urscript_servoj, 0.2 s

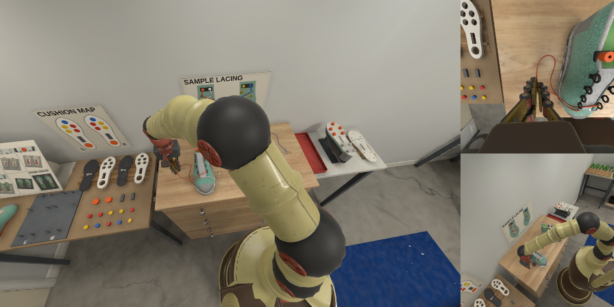R joints -39 14 27 88 0 50 36, 488 372 1031, 0 0 -100, 5 -100 0, 2. Torso joints 252. Camera 46 191 1732, 57 -10 -82, -16 -99 1
servoj([-0.6742, 0.2526, 0.4698, 1.5307, 0.0016, 0.8809, 0.6255])
rq_move(252)
set_torso([0.252])

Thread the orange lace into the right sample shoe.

servoj([-0.7030, 0.2096, 0.4337, 1.5291, 0.0010, 0.9629, 0.6723])
rq_move(255)
